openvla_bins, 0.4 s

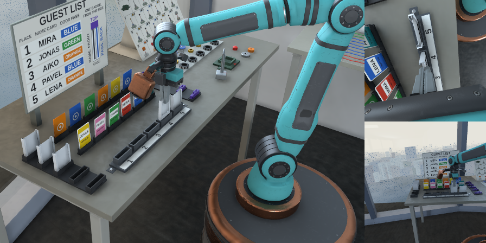R -60 -77 1488, -5 82 57, 87 32 -38, 0. Camera 1666, 6 -82 -57

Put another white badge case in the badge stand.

128 137 134 128 128 128 1
